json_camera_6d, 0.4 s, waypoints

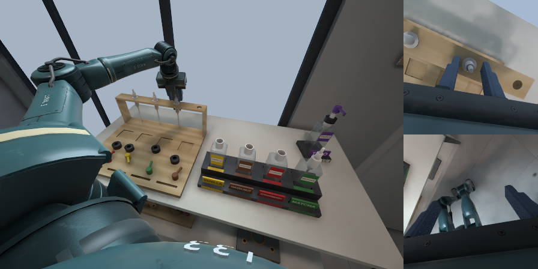R 468 184 67, 0 76 65, 51 56 -65, 110. L -116 -168 705, 3 49 87, 100 5 -6, 36. Base. Head 39 40. Camera 1335, 0 -76 -65
{"right": {"position": [0.468, 0.184, 0.067], "rotation": [0.859, -0.332, 0.389, 0.511, 0.557, -0.655], "gripper": 0.110}, "left": {"position": [-0.116, -0.168, 0.705], "rotation": [0.073, -0.867, 0.492, 0.997, 0.051, -0.059], "gripper": 0.036}, "base": [0.000, 0.000, 0.000], "head": [0.688, 0.706]}

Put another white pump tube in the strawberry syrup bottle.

{"right": {"position": [0.468, 0.185, 0.067], "rotation": [0.860, -0.331, 0.389, 0.511, 0.557, -0.654], "gripper": 0.110}, "left": {"position": [-0.116, -0.157, 0.713], "rotation": [0.075, -0.868, 0.491, 0.997, 0.052, -0.061], "gripper": 0.036}, "base": [0.000, 0.000, 0.000], "head": [0.687, 0.706]}
